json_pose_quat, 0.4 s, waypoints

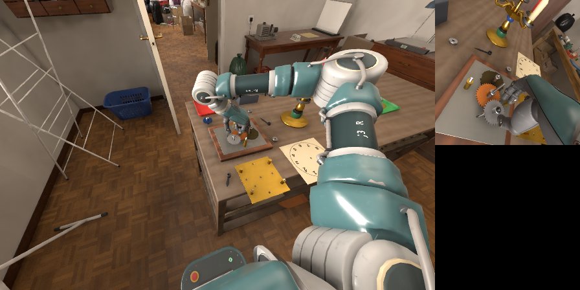R 495 -237 943, 0 0 -100, -22 -98 0, 29, tips 15 25 124, 24 69 125, 6 69 125, -10 40 66, -21 40 59. Base. Head -20 50. Camera 126 -30 1353, 60 -22 -77, -34 -94 0
{"arm": {"position": [0.495, -0.237, 0.943], "rotation": [0.000, -0.994, 0.110, -0.002], "gripper": 0.029, "thumb": [0.015, 0.025, 0.124], "index": [0.024, 0.069, 0.125], "middle": [0.006, 0.069, 0.125], "ring": [-0.010, 0.040, 0.066], "little": [-0.021, 0.040, 0.059]}, "base": [0.000, 0.000, 0.000], "head": [-0.348, 0.874]}

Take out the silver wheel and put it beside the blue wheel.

{"arm": {"position": [0.494, -0.238, 0.910], "middle": [0.007, 0.068, 0.125], "little": [-0.022, 0.039, 0.059]}}
